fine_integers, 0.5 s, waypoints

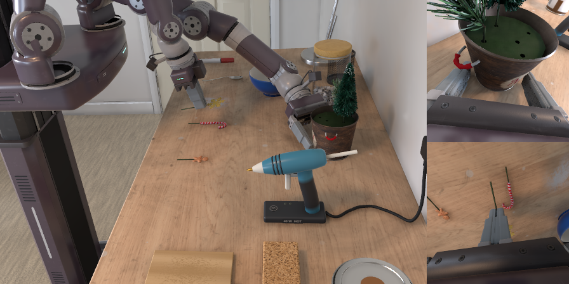R 368 -37 91, 24 13 -96, 8 99 15, 1. L 687 -110 22, 45 -77 -45, -86 -50 0, 94. Camera 559 -1079 614, -13 84 -52, 99 11 -8
36781,-3686,9117,1373,28917,2014,108,68713,-11005,2245,19994,-11463,12310,9400

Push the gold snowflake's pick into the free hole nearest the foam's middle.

42214,-5185,12597,71,25820,3157,0,69308,-11887,2101,20000,-11439,12360,8500
